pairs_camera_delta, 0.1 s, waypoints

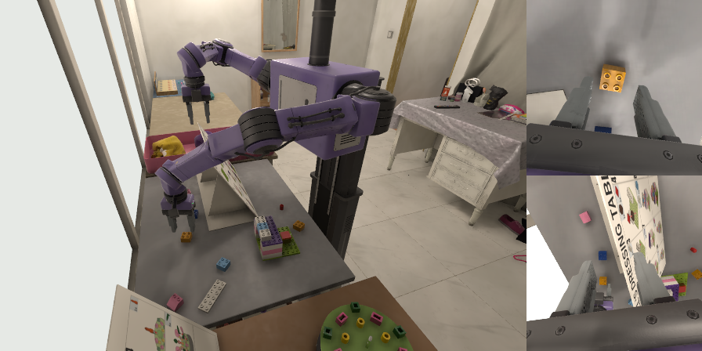R -234 -205 948, 0 85 53, 97 -12 21, 47. L -272 176 875, 0 85 52, -100 0 0, 51. Base. Camera 667, 0 -85 -53

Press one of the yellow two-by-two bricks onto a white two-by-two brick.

R: position x=+0 y=+0 z=-1 rotation rx=+0.0 ry=+0.1 rz=+0.0 | L: position x=+3 y=+11 z=+7 grip=-1 | base forward=+0 left=+0 turn_left=+0.0
